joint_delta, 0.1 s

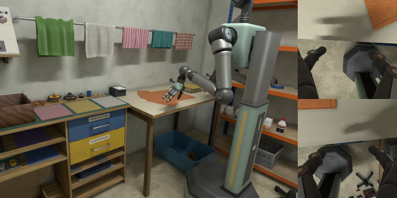R joints -22 5 -3 133 16 -94 81, 382 -254 864, 30 -1 -96, -2 -100 1, 85, tips 0 -53 145, 23 102 130, 0 50 147, -23 98 133. L joints -24 8 -7 134 20 -93 80, 369 243 860, 29 1 -96, -1 -100 -1, 84, tips 0 52 145, 23 -99 132, 0 -50 147, -23 -99 132. Torso joints 804. Base. Camera -583 1369 1286, 71 -64 -29, -66 -75 6

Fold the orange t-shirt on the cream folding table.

R549518471458496495541496t500503500i500501499m500497500r500503497 L536524455473489497552496t500498500i500497497m500503500r500497497 B500500500
